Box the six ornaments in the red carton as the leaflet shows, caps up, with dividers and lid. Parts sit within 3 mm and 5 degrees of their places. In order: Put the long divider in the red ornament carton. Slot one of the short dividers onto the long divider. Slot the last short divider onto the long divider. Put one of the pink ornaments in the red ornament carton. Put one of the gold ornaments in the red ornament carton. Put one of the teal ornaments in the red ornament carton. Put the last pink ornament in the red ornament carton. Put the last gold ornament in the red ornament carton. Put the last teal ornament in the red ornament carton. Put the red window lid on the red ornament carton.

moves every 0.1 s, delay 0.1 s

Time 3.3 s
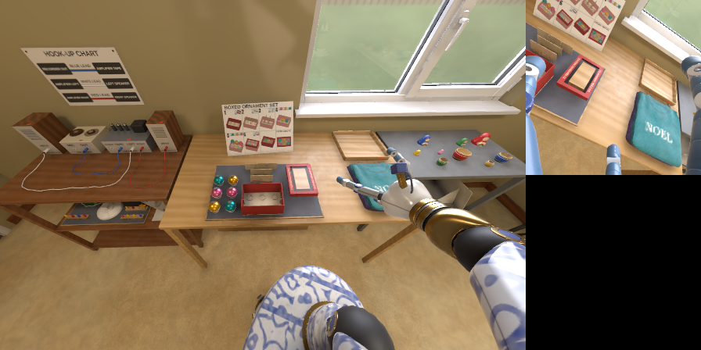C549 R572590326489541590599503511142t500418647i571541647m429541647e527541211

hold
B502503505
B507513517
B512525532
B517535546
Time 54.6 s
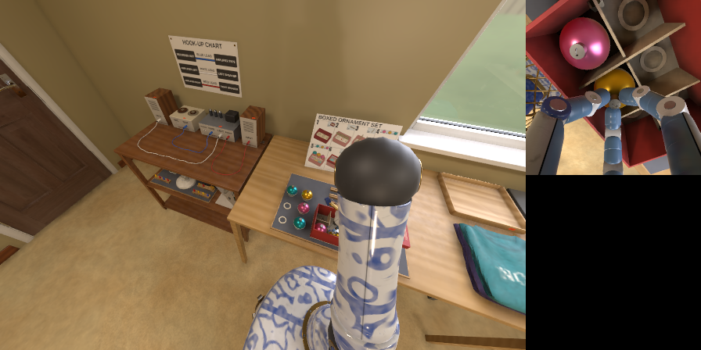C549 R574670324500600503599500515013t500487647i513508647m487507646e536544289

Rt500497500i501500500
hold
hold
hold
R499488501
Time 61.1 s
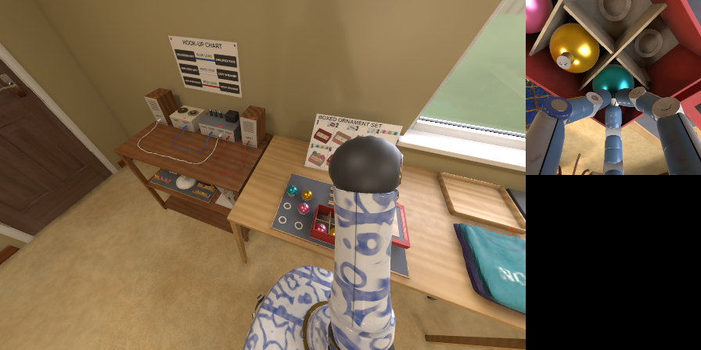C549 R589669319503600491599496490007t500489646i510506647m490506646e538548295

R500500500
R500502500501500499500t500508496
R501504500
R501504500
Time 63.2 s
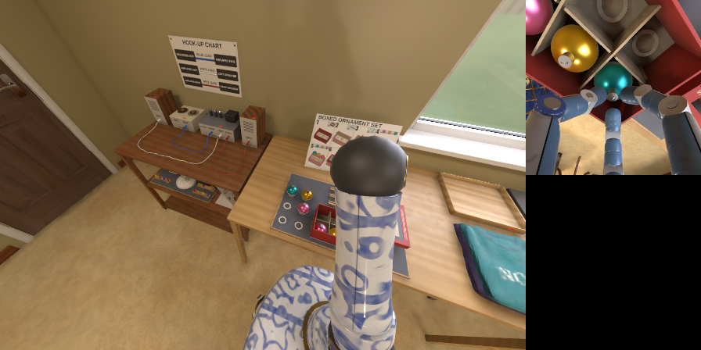C549 R589666319504600493599495488019t500483647i515509647m485508646e537546292

R468493529503511499500i501501500m499501500
R465499530504512499500t500498500i502501500m498501500
R464501530504512498500
R464501530504512498500t500498500i502501500m498501500e471512503
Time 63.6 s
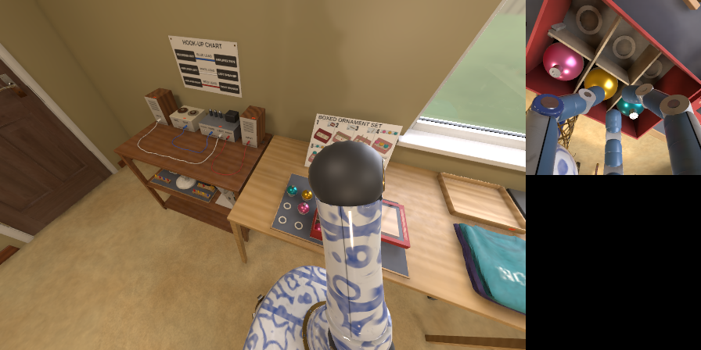C549 R575662331505600497596494473022t500481647i517510647m484510646e527547290

R465500530504512499500
R465500530504512499500t500498500m498501500
R464501531505513499500i501501500
R466501529505512499500
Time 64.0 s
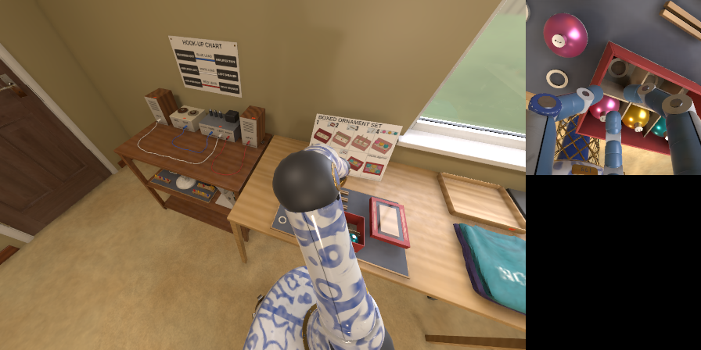C549 R559662345508600501589493454027t500479647i518510647m482511646e514552291

R473500523504509499500
R480500517503507500500
R490500509
hold
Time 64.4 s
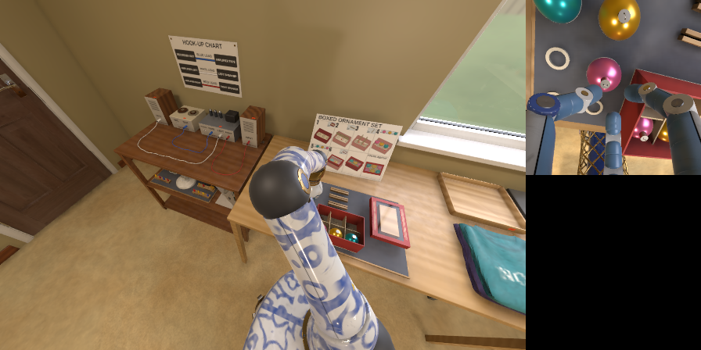C549 R547663355510599504581495441028t500478647i519511647m481511646e506558292

hold
hold
R500508500t500501500i499499500m501499500
R500517500t500504499i495497498m504498499
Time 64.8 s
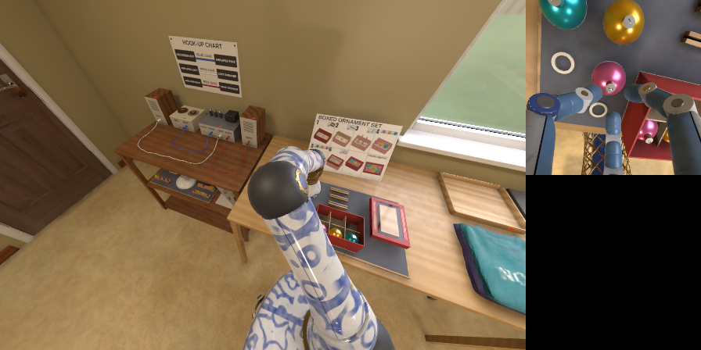C549 R546663356509599505580495441028t500478647i519511647m481511646e506558292

R499520500t500502500i497498500m501499500
R499517500t500505500i495497500m504498500
R500510499
Rt500505500i495498500m504498500
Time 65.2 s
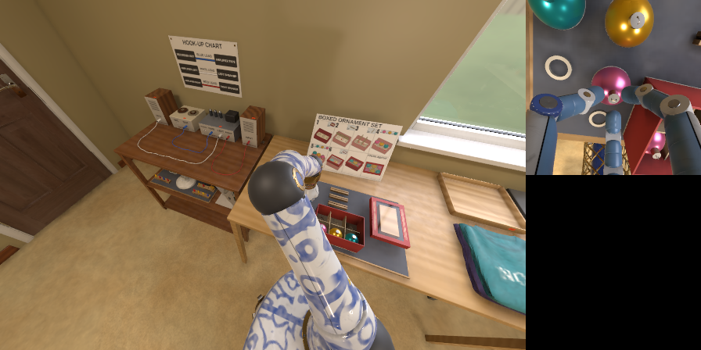C549 R546671356509599505580495441022t500481646i516509647m483510646e506561296

Rt500505500i495497500m504498500
Rt500505500i495497500m504498500
Rt500505500i495497500m504498500
R500500500t500499500i500500499m504498500
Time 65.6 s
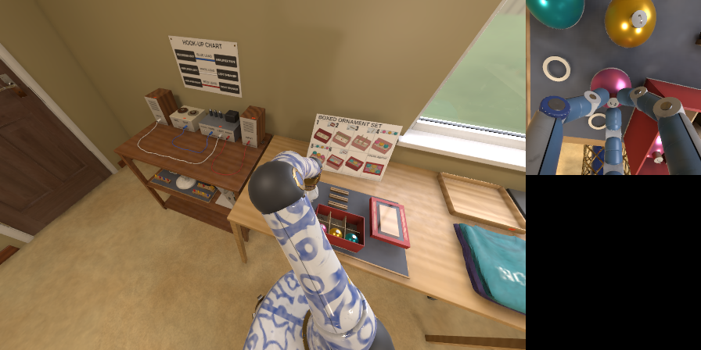C549 R546671356509599505580495441011t500487647i511507647m487507646e506561296

Rt500502499i497498498m501499499
Rt500506497i491494495m506496497
R500499500t500510495i487492493m509495494
R500493500t500509496i489493494m509495495
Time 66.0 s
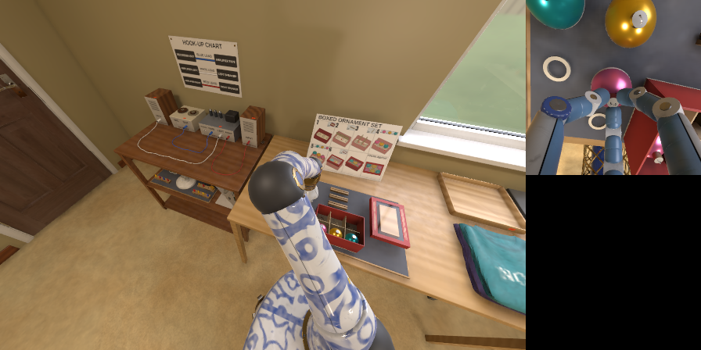C549 R546671356509599505580495441009t500487647i510506647m489506646e506561296

R500485500
R500473500
R501463499499500499500e499488484
R508459496e502486483
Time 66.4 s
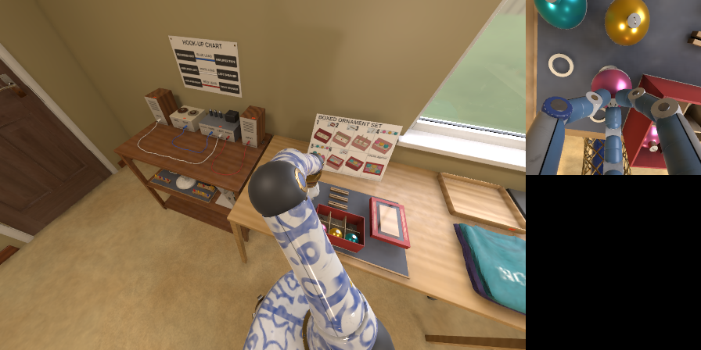C549 R546664356509599505580496441008t500488647i509506647m489506646e506558293

R517461492t500510495i488492493m511494494e509483485
R531476486t500511495i486491492m512494493e515485491
R540492482t500511494i486491491m513493492e519489498
R544498480t500509495i488492493m511494494e521491501
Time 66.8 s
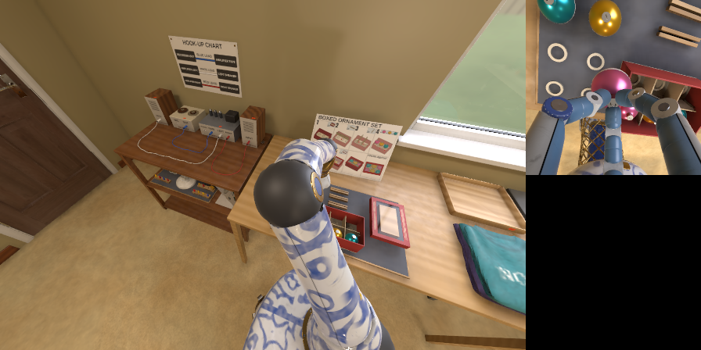C549 R554649352510599505581495441008t500488647i509506647m489506646e510551287

R545501479t500508496i489493494m509495495e521492503
R544502479i490493494e521493505
R544501480t500509496i489492493m510495495e522494505
R545501479t500510495i487491492m511494494e523496506
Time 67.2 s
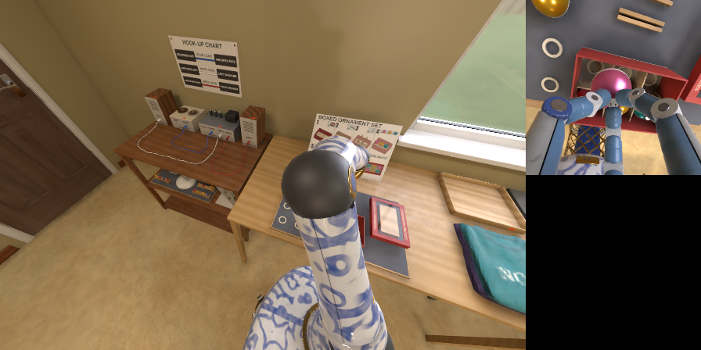C549 R573649343510599505580495441008t500488646i510506647m489506646e520547287

R543502480t500509495i488492493m510495494
R534501485t500509496i489493494m509495495
R525500488t500508496i490493494m508495495
R513500493
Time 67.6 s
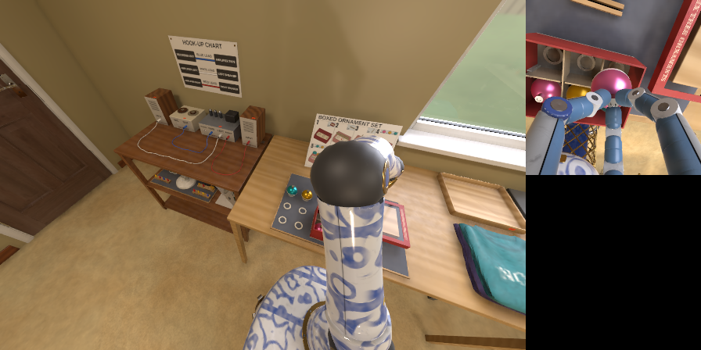C549 R592650335510599505580495441008t500488646i510506647m489506646e530546290

hold
hold
hold
R501516501500499502500
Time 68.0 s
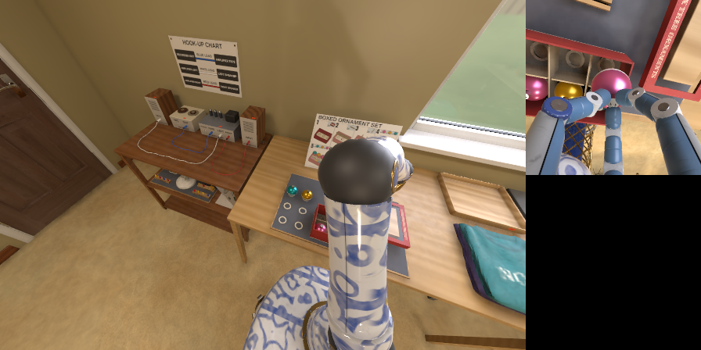C549 R595650333510599505580494441008t500488646i510506647m489506646e532546290

R501532501501499503500
R501534500501500503500
R500529499t500510495i488492492m510494494
R500523500t500511495i487491492m512494494
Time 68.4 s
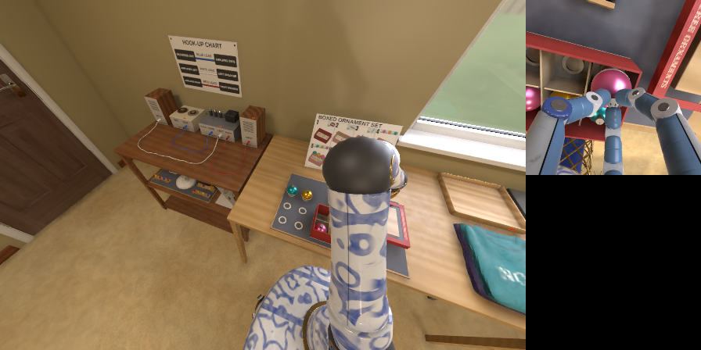C549 R595661333507600505581497441008t500488646i510506647m489506646e536549296

R499518500t500511494i486491491m512493493
R499509500
Rt500510495i488492493m510494494
Rt500508497i491493495m508496496
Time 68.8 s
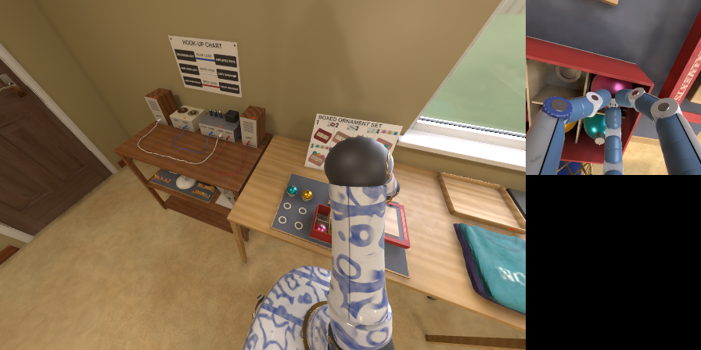C549 R595669334507600505581498441007t500488646i509506647m489506646e538552300

Rt500508496
R501500500
R501502499i490493494
R500504499500500501500
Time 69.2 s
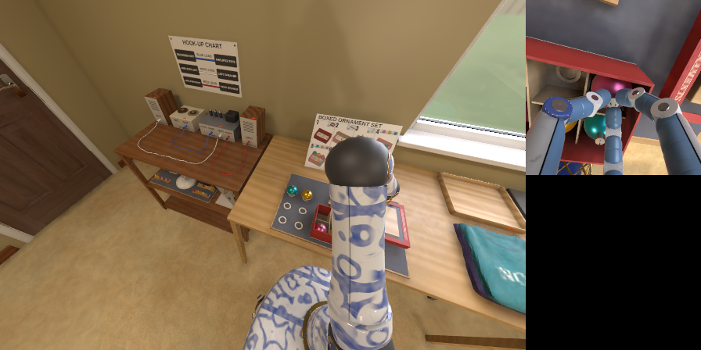C549 R595669334507600505581498441008t500488647i510506647m489506646e538552300

R500503500
R501502500t500506497i492494496m506496497
R500501500t500502499i497498499m502499499
R500501500t500499500i501500500m499500500
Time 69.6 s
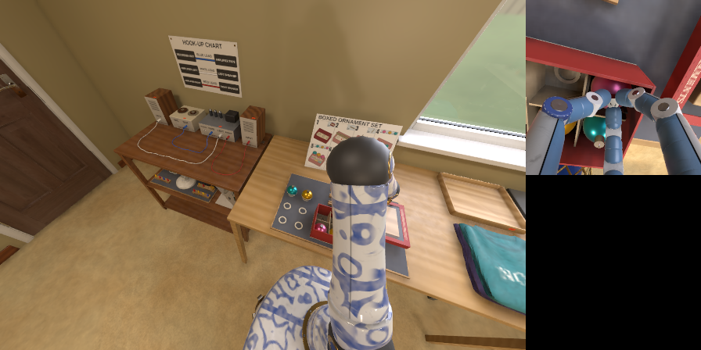C549 R595670333506600505581498441008t500488646i510506647m489506646e539553301

Rt500499500i501501500m499501500
Rt500498500i502501500m498501500
Rt500498500i502501500m498502500
Rt500496500i503502500m497502500
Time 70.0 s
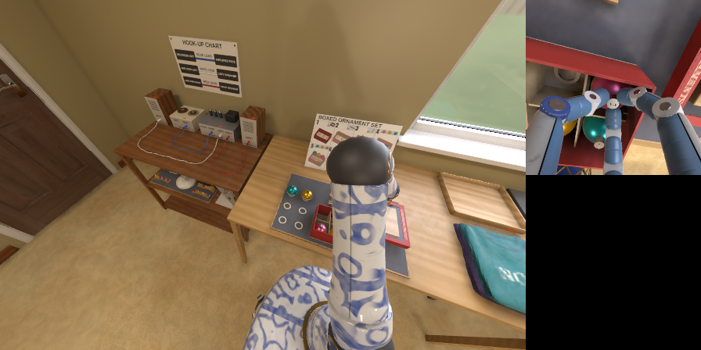C549 R595671333506600505581499441012t500486647i511507648m488507646e539553301

Rt500497500
Ri503502499m499500500
Ri503502500
Ri504502500
Ri504503500
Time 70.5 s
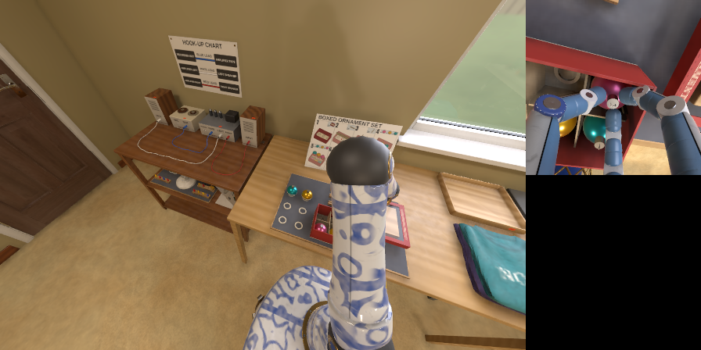C549 R595671333506600505581499441018t500482647i514508646m485508646e539553301

hold
Ri503502501
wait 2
R500488500500501500500
R497478503i502502501m500501500e489494491
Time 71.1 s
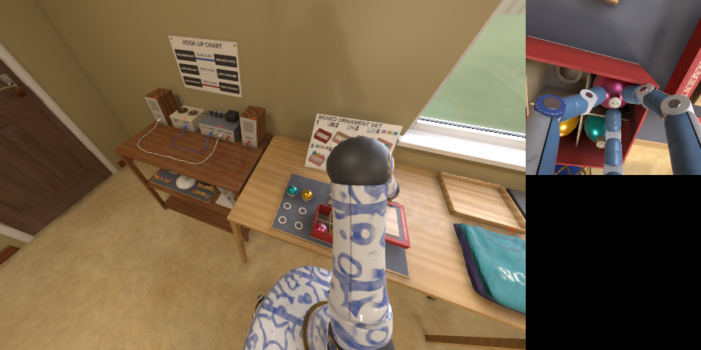C549 R595670333506600505581498441020t500482647i517510647m485508646e539553301

R486480513499502501500t500499500i499500500m499501501
R474486526499505501500t500498500i499500500m498501501
R469493532499506501500
R466498534499506502500t500498500i500500499m498501500
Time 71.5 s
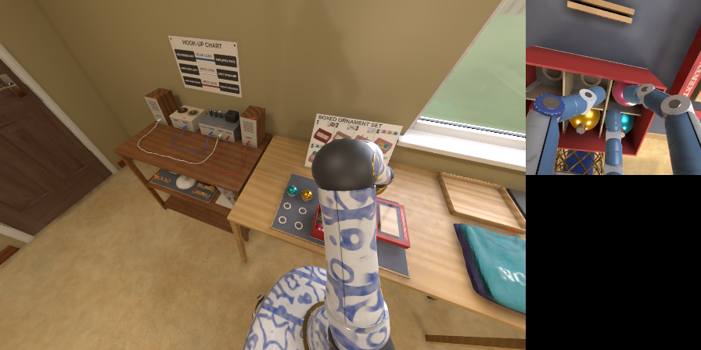C549 R587662341505600505577499437022t500481647i517510647m484509647e532552298

R466501534499506502500
R466502534499506501500t500498500i502500500m498501500
R466501534499507501500t500499500
R466501535500507502500t500498500i502501500m498501500
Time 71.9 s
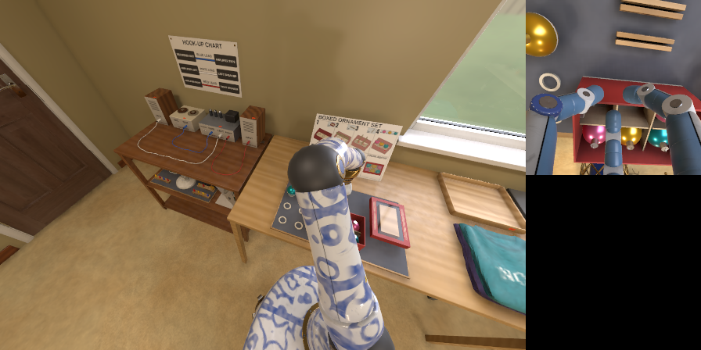C549 R572662356503600502571499430025t500479647i518510647m482510647e523558303

R467501534500506502500t500499500
R468501532500506502500t500499500i501501500
R473501527500505502500e491517509
R482500519500503501500
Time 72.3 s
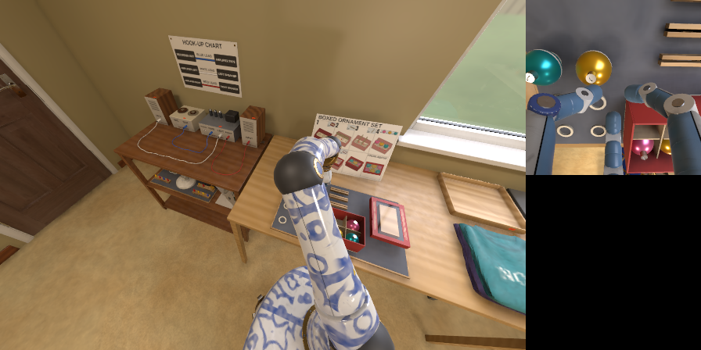C549 R557663371501600500564499423028t500478647i519511646m481511647e518566307

R491500510
hold
hold
hold
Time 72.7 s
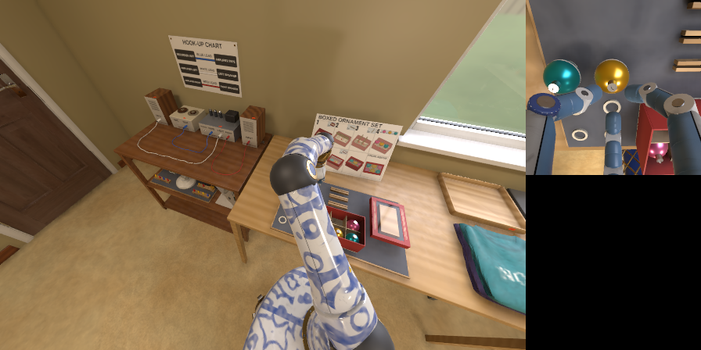C549 R554663375500600500562499422028t500478647i519511647m481511647e516570309

R499508500t500501500m501500500
R499516500t500504498i495497498m505497498
R499518500501500501500t500503500i498499500m502499500
R499516499t500505500i496498500m504498500
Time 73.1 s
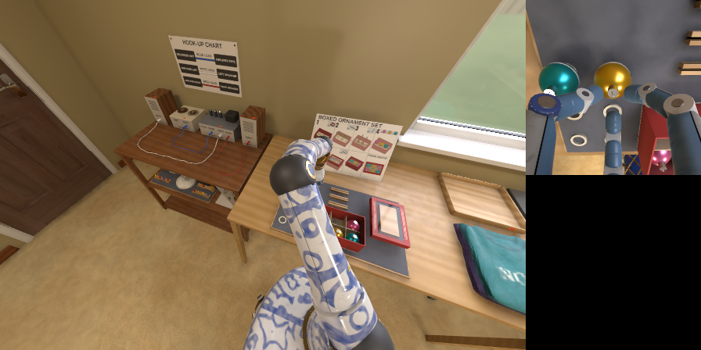C549 R553668375500600500562500422024t500480646i517510646m483510646e516571310

R499510499i497498501m503498501
Rt500505500i496498500m504498500
Rt500505500i496497500m504497500
Rt500505500i496497500m505497500
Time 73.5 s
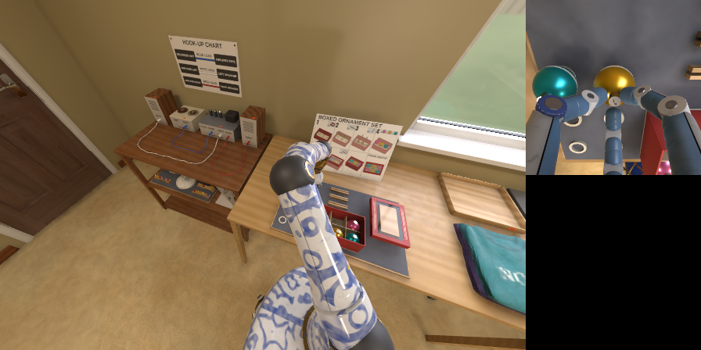C549 R553671374499600500562501422015t500485646i514508647m487508647e516573311

Rt500505500i496497500
Rt500499500i500500499m505497500
Rt500503499i496497498m504498498
Rt500507496i490494494m508495494
